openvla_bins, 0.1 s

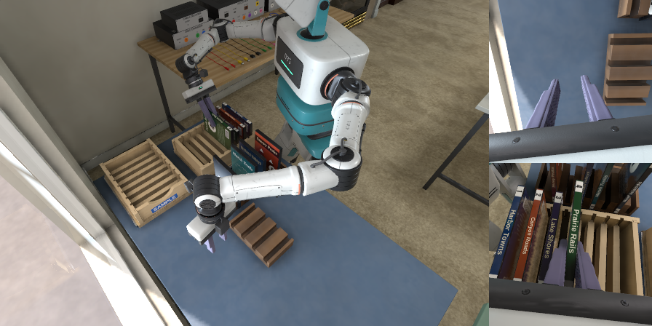R -123 -169 1168, 42 86 29, -75 51 -42, 14. L -79 229 807, 1 64 77, 65 -59 49, 38. Base. Camera 1693, -1 -64 -77

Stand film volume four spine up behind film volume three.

128 131 132 127 129 127 19 128 128 128 128 128 128 76 128 128 128
